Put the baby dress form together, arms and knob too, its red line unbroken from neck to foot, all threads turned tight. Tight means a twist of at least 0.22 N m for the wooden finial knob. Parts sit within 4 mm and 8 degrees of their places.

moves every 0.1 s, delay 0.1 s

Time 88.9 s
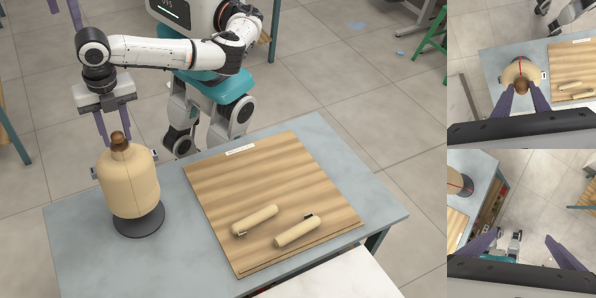C548 R382666524500600500429500570128e374611598 L435684418500600500574500568040e501640447

L500500500500444501500
L500500500501444500500
L500500500501444500500e501495502
L500501500500444500500
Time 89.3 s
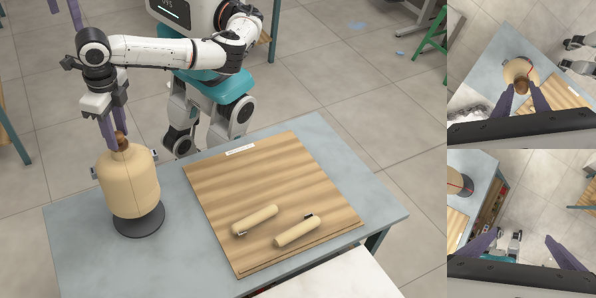C548 R382666524500600500429500570128e374611598 L435684418500600500497500600040e501639447

L500500500499444500500
L500500500500444500500
L500500500500444500500
L500500500500443500500
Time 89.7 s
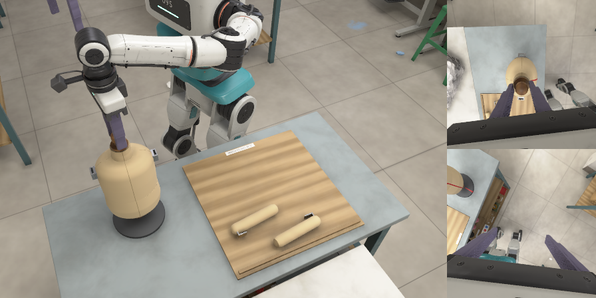C548 R382666524500600500429500570128e374611598 L435684418500600500430500572040e501638447

L500500500500443500500
L500500500500444500500
L500500500500444500500e501495502
L500500500500444500500
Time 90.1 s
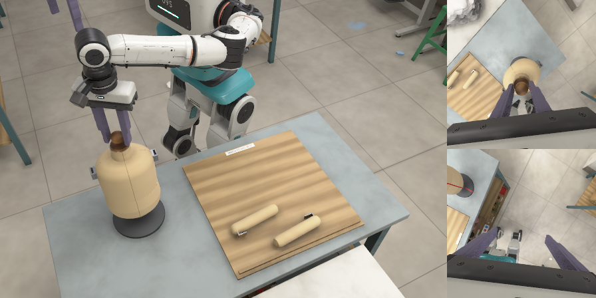C548 R382666524500600500429500570128e374611598 L435684418500600500401500483040e501636448

L500500501500444500500
L500500500500444500500
L500500499500444500500
L500500500500448500493
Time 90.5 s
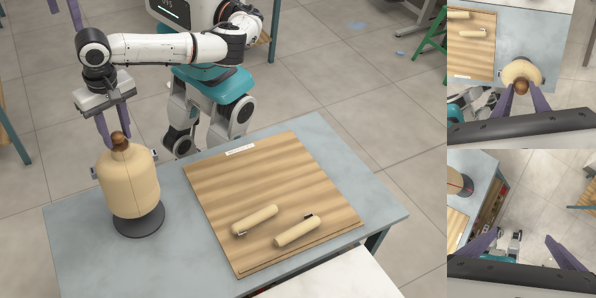C548 R382666524500600500429500570128e374611598 L435684418500600500448500415040e502635448

L500500501500467500500
hold
hold
L500500499500500500493
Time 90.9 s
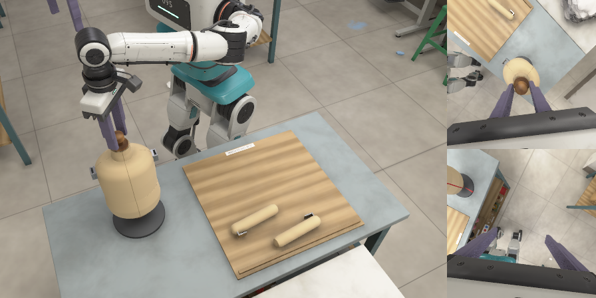C548 R382666524500600500429500570128e374611598 L435684418500600500475500403033e502635448

hold
L500500499500504500493
L500500499500523500500
L500500499500543500500e500500500
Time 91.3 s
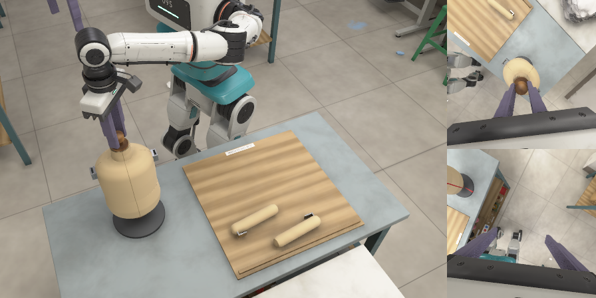C548 R382666525500600500429500570128e374611598 L435684418500600500468500405030e502635448

L500500499500552500500
L500500499500554500500
L500500499500555500500
L500500499500555500500
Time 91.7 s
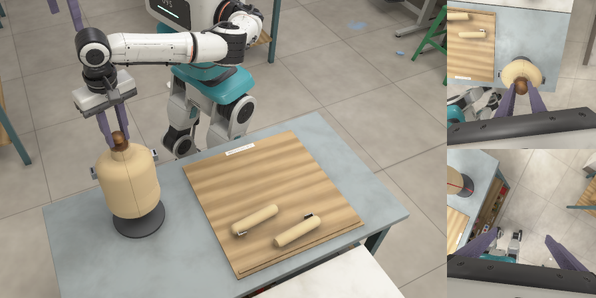C548 R382666525500600500429500570128e374611598 L435684418500600500407500464030e502636448

L500500499500555500500
L500500499500555500500
L500500499499554500500
L500500499499554500500
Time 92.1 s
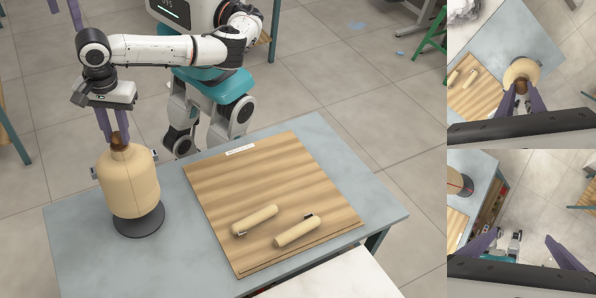C548 R382666525500600500429500570128e374611598 L435684418500600500410500544030e502638447

L499500499500554500500
L499500499500554500500e498501500
L499500499500554500500
L499500499500554500500
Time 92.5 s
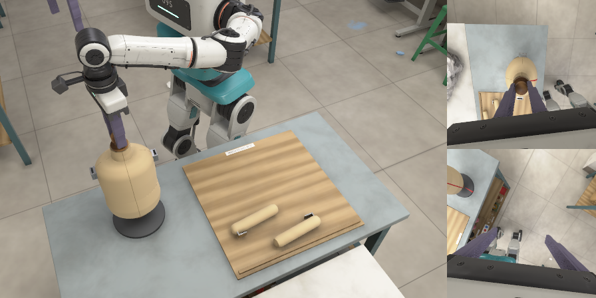C548 R382666525500600500429500570128e374611598 L435684418500600500471500596030e501639447

L499500499500554500500
L499500500500554501500
L499500500500554501500
L499500500500554500500
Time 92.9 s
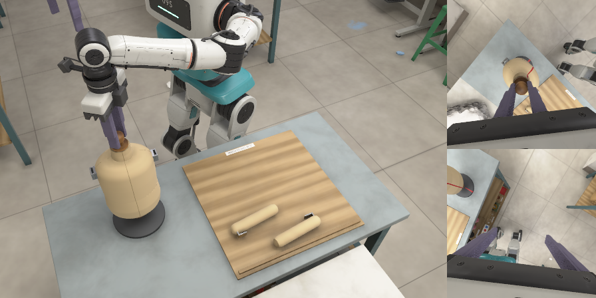C548 R382666524500600500429500570128e374611598 L435684418500600500541500591030e501640446

L499500500500554500500e501499501
L499499500500553500500
L499499500500549500500
L499499500500543500500
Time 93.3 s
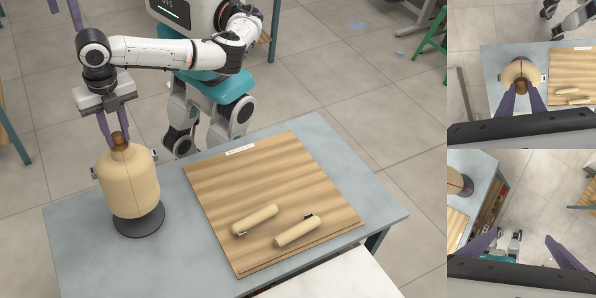C548 R382666524500600500429500570128e374611598 L435684418500600500597500526030e501640446

L500499500500537500500
L500499500500533500500
L500499500500531500500
L500500500500530500504
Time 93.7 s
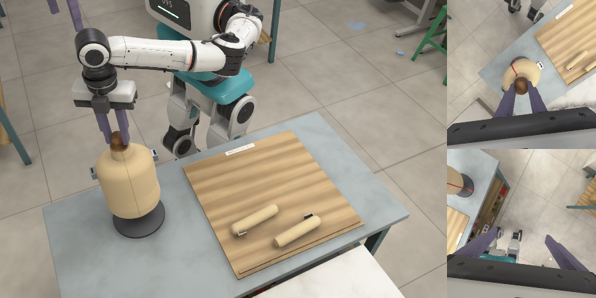C548 R382666524500600500429500570128e374611598 L435684418500600500598500481030e501641446

L500500501500526500500
L500500501500522500500
L500500500500516500500
L500500500500511500500
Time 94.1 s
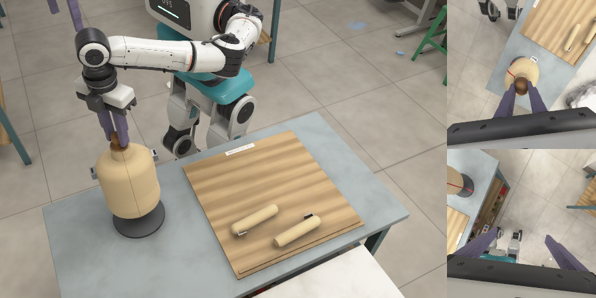C548 R382666524500600500429500570128e374611598 L435684418500600500586500448030e500642446

L500500500500508500500
L500500500500507500500
L500500500500505500500
L500500500500504500500
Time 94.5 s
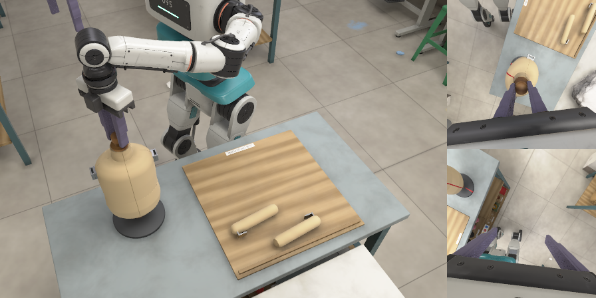C548 R382666524500600500429500570128e374611598 L435684418500600500580500440030e500642446

hold
L500500500500502500500
hold
hold
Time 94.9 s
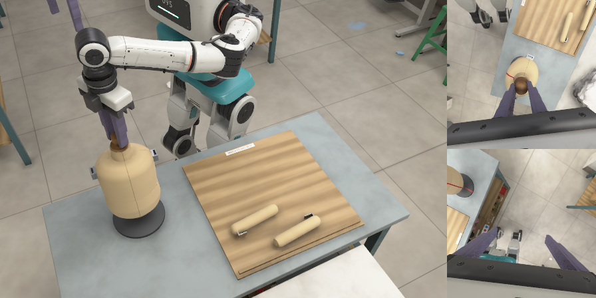C548 R382666524500600500429500570128e374611598 L435684418500600500578500438030e500642446

hold
hold
L500501500
hold
hold
L500501500500502500516
hold
L500501500500501500500
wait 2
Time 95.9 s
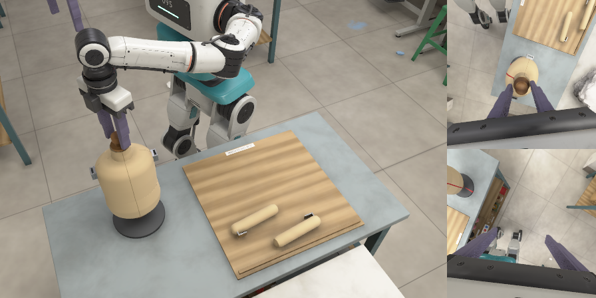C548 R382666524500600500429500570128e374611598 L435685418500600500578500437046e500642446

L500500500
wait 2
L500493500
L500485500
L501479501e497484506
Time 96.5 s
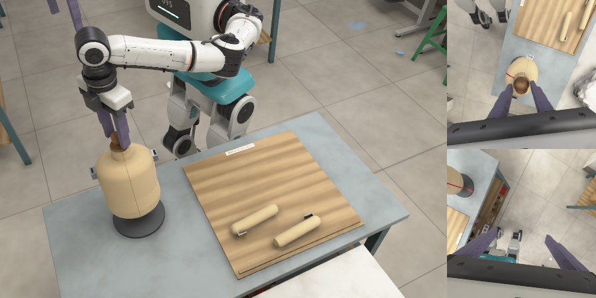C548 R382666524500600500429500570128e374611598 L435681418500600500578500437046e500640447

L505477502499499500500e503480507
L518481506499495501500e522483503
L531490509499489502500e543491498
L542501508497479504500
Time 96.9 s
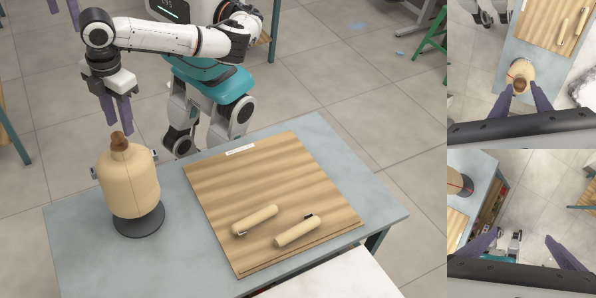C548 R382666524500600500429500570128e374611598 L445674421498600497585501447046e509634448

L547509507495469505500
L547516503494464505500
L545520498493462505500
L543524494492461504500
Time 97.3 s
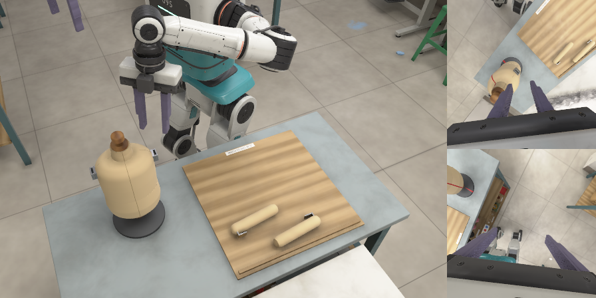C548 R382666524500600500429500570128e374611598 L463680422494599486600505492046e535640447

L542527491492461502500
L540530489492461500500
L538532488491461499500
L537534488491461498500e514511504
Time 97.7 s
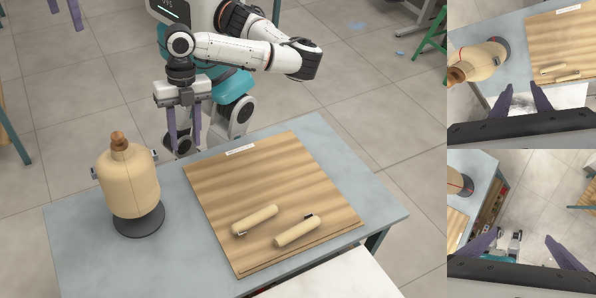C548 R382666524500600500429500570128e374611598 L481693418505596472587509548046e548649450

L536536488492461497500
L534537489492461496500
L532539491493462494500
L531539492494462493500
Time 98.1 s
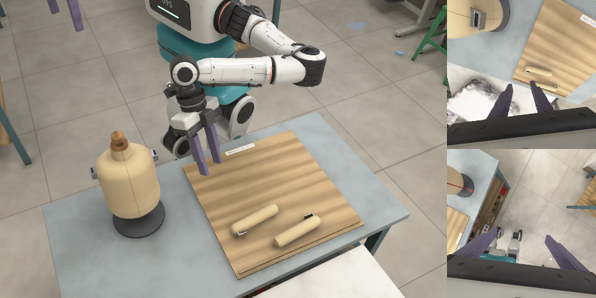C548 R382666524500600500429500570128e374611598 L496710413529591471546513588046e549653449

L530540494494461492500
L529541497495461492500e480506491
L527541500497462491500e478507491
L526542502498462491500e477512491
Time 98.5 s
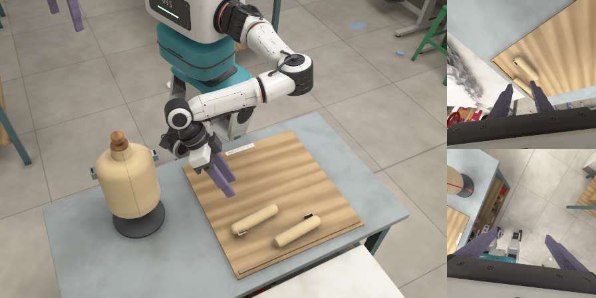C548 R382666524500600500429500570128e374611598 L509728411554584490491517598046e541656446

L525543503499464492500e478516492
L523542504499472494500
L520538504500481496500
L514528503500490498500
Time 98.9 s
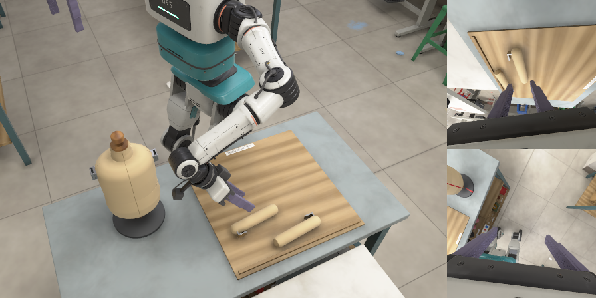C548 R382666524500600500429500570128e374611598 L519746413561577516452520585046e534663443

L508518501
L504509500
hold
L500500500
